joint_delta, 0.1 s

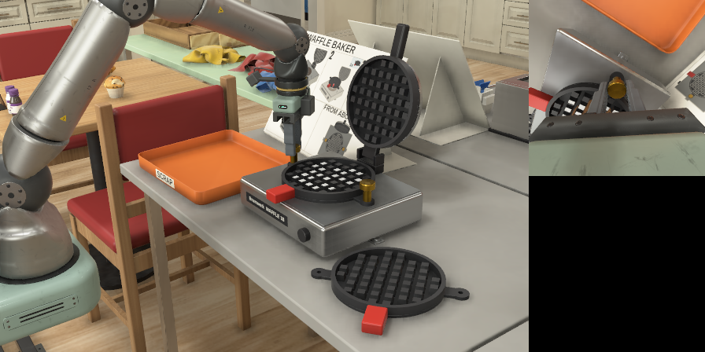R joints 26 31 26 89 -15 63 -122, 590 -74 114, 0 0 -100, 81 58 0, 28. Torso joints 368. Camera -157 -1135 607, 49 78 -40, 83 -55 -4

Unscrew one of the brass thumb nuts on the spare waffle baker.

R499500499500501500504511
